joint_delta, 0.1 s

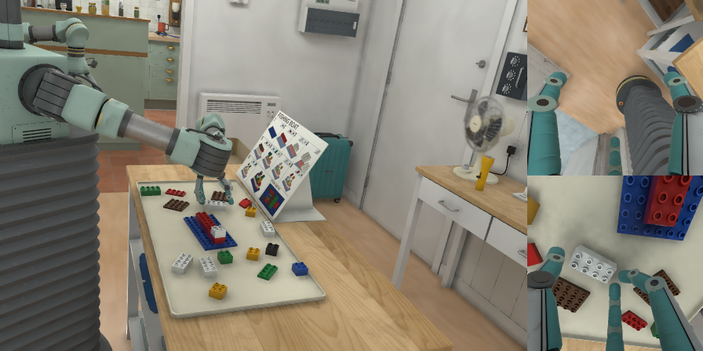R joints 64 48 -74 103 -143 110 62, 480 -265 36, 0 0 -100, -70 72 0, 58, tips 0 -84 146, 12 7 146, -12 7 147. L joints 105 72 -94 109 -124 122 -49, 417 408 229, 0 0 -100, 71 -71 0, 142, tips 0 82 147, 71 -41 147, -71 -41 147. Torso joints 363. Base. Camera -472 -1247 648, 73 58 -35, 65 -75 12

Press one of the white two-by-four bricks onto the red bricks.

R488498500494495487503499t500500500i500500500m500500500 B500500500
